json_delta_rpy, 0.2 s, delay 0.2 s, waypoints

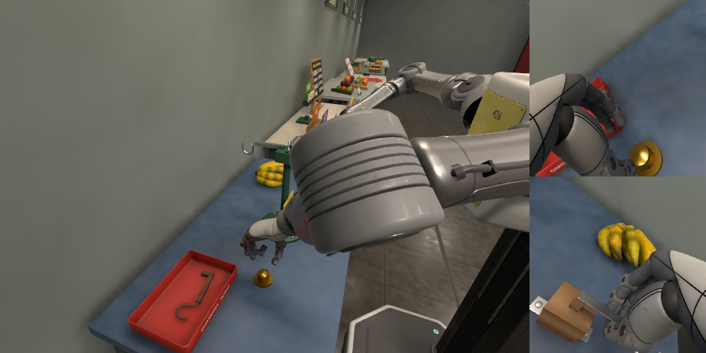R 492 -343 86, 0 0 -100, 100 -1 0, 7, tips 16 37 134, 26 60 135, 6 60 135, -10 43 66. L 561 215 89, 0 0 -100, -100 1 0, 43, tips 14 -21 134, 25 -80 136, 7 -80 135, -11 -43 71. Base. Camera 387 704 616, 30 -82 -48, -93 -36 3

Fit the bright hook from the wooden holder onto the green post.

{"right": {"position": {"x": 0.0, "y": 0.0, "z": 50.0}, "rotation": {"roll": 0.0, "pitch": 0.0, "yaw": -7.1}, "grip": 0.00, "thumb": {"thumb_x": 0.7, "thumb_y": 15.4, "thumb_z": -4.8}, "index": {"index_x": -1.7, "index_y": -6.8, "index_z": -2.7}, "middle": {"middle_x": -0.7, "middle_y": -6.9, "middle_z": -3.6}, "ring": {"ring_x": 0.0, "ring_y": 1.0, "ring_z": -3.9}}, "left": {"position": {"x": 0.0, "y": -0.1, "z": 0.0}, "rotation": {"roll": 0.2, "pitch": -0.6, "yaw": -0.2}, "thumb": {"thumb_x": 0.4, "thumb_y": -0.2, "thumb_z": 0.0}, "ring": {"ring_x": 0.0, "ring_y": 0.0, "ring_z": 0.1}}, "base": {"forward": 0.0, "left": -0.5, "turn_left": 0.0}}
